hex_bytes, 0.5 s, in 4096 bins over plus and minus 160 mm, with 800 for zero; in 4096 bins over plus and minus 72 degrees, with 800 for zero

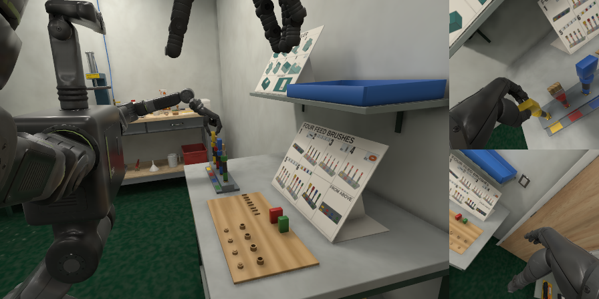R 7 -35 286, 0 100 0, 98 0 21, 96, tips 15 -12 123, 21 106 124, 4 106 125, -13 107 122, -28 104 102. L -75 265 1214, 2 100 -2, -99 1 -17, 12, tips 14 -33 124, 23 -60 125, 5 -61 124, -10 -43 56, -22 -42 51. Base. Camera 462, -2 28 96, 100 7 0

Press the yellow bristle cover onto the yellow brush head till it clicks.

8097FF7FD8008008000008008008008008008008008008008008008008008008007FF7FF7B6800800800FF3800800800800800800800800800800800800800800800800800800
